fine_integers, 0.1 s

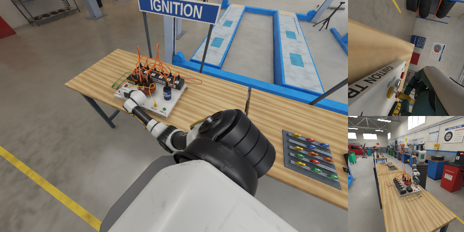R 677 -326 65, 62 -63 -47, 71 70 0, 3, tips 17 32 105, 19 55 108, 7 45 62, -10 43 56, -22 41 51. Base. Head -50 55. Camera 48 -58 664, 35 -44 -83, -76 -64 2
67683,-32569,6536,8042,19354,-4854,301,1718,3190,10539,1933,5465,10797,653,4516,6223,-985,4272,5603,-2163,4143,5111,0,0,0,-8710,9612

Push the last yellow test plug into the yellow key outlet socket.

67739,-32587,6191,8039,19377,-4862,0,1665,3361,10403,2028,4810,10426,655,4439,6276,-1002,4264,5591,-2093,4059,5191,-11,14,1,-8706,9612
